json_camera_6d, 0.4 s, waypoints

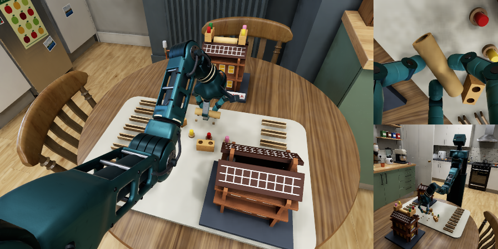R 73 -49 736, 3 60 80, -97 22 -13, 30, tips 0 -23 152, 22 12 152, -20 11 152. Base. Camera 588, -5 -67 -74
{"arm": {"position": [0.073, -0.049, 0.736], "rotation": [0.253, 0.769, -0.587, -0.967, 0.221, -0.126], "gripper": 0.030, "thumb": [0.000, -0.023, 0.152], "index": [0.022, 0.012, 0.152], "middle": [-0.020, 0.011, 0.152]}, "base": [0.000, 0.000, 0.000]}

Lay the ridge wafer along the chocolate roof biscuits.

{"arm": {"position": [0.084, -0.005, 0.687], "rotation": [0.334, 0.744, -0.579, -0.935, 0.186, -0.301], "gripper": 0.015, "thumb": [0.000, -0.020, 0.151], "index": [0.015, 0.009, 0.150], "middle": [-0.017, 0.010, 0.150]}, "base": [0.000, 0.000, 0.000]}
